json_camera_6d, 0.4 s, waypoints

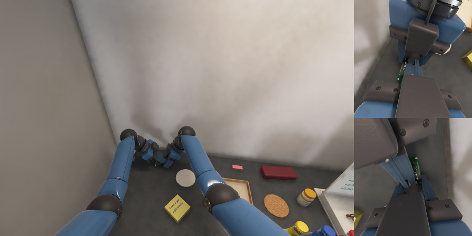R -49 227 881, -42 69 59, 10 -61 79, 44. L -67 213 863, 67 57 48, 5 61 -79, 4. Base. Camera 738, 0 -79 -61
{"right": {"position": [-0.049, 0.227, 0.881], "rotation": [-0.902, -0.389, -0.185, 0.101, -0.609, 0.787], "gripper": 0.044}, "left": {"position": [-0.067, 0.213, 0.863], "rotation": [0.742, -0.553, -0.379, 0.049, 0.609, -0.792], "gripper": 0.004}, "base": [0.000, 0.000, 0.000]}

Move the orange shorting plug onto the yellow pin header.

{"right": {"position": [-0.049, 0.227, 0.881], "rotation": [-0.902, -0.389, -0.186, 0.100, -0.609, 0.786], "gripper": 0.034}, "left": {"position": [-0.067, 0.217, 0.867], "rotation": [0.744, -0.550, -0.379, 0.049, 0.610, -0.791], "gripper": 0.000}, "base": [0.000, 0.000, 0.000]}
